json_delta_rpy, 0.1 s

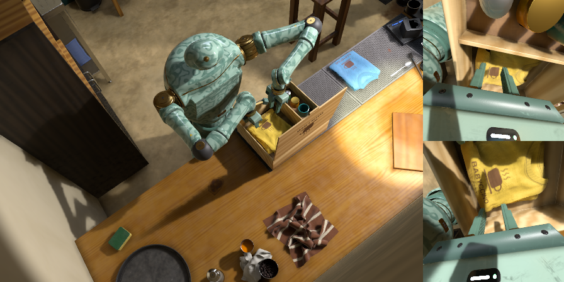R 371 57 113, 7 11 -99, 100 0 7, 34. L 372 188 111, 8 -22 -97, 100 0 8, 34. Base. Camera 1056 -427 1650, -43 15 -89, 59 79 -15

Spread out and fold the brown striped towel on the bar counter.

{"right": {"position": {"x": 1.6, "y": -0.1, "z": 11.6}}, "left": {"position": {"x": 0.6, "y": 0.1, "z": 11.7}}}
